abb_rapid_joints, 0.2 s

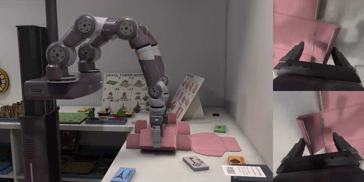R joints -5 45 38 79 18 18 -12, 451 -130 815, 0 10 -100, 0 100 10, 94. L joints -3 46 35 81 17 18 -14, 453 150 817, 1 -9 -100, 1 100 -9, 94. Torso joints 764. Base. Camera 551 -1348 1208, -15 98 -15, 99 15 -2
T_ROB_R: MoveAbsJ [-5.5,45.1,37.6,79.5,18.1,18.0,-11.5], vmax, fine, tool0;
T_ROB_R: g_MoveTo 94.0;
T_ROB_L: MoveAbsJ [-2.7,45.8,35.4,81.3,17.4,17.6,-14.3], vmax, fine, tool0;
T_ROB_L: g_MoveTo 94.0;
Set_torso [763.6];
Set_base [0.0,0.0,0.0];

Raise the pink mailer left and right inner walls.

T_ROB_R: MoveAbsJ [-1.6,45.9,40.3,76.0,25.8,19.2,-22.6], vmax, fine, tool0;
T_ROB_R: g_MoveTo 93.9;
T_ROB_L: MoveAbsJ [1.3,46.5,38.2,77.9,25.3,18.8,-25.7], vmax, fine, tool0;
T_ROB_L: g_MoveTo 93.7;
Set_base [0.0,0.1,0.0];
